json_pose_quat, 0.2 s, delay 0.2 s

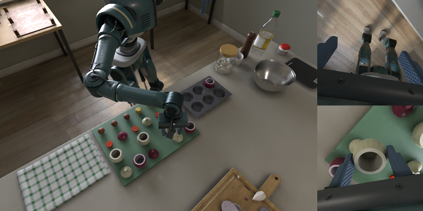R 448 -505 1013, 1 1 -100, -89 -45 -1, 57. L 380 163 1230, 0 0 -100, 0 -100 0, 110. Base. Camera 556 -894 1748, -23 54 -81, 92 39 0
{"right": {"position": [0.448, -0.505, 1.013], "rotation": [0.005, -0.852, 0.524, -0.001], "gripper": 0.057}, "left": {"position": [0.380, 0.163, 1.230], "rotation": [0.000, -1.000, 0.000, 0.000], "gripper": 0.110}, "base": [0.000, 0.000, 0.000]}

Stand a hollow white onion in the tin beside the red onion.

{"right": {"position": [0.482, -0.414, 1.027], "rotation": [0.005, -0.839, 0.544, 0.001], "gripper": 0.053}}
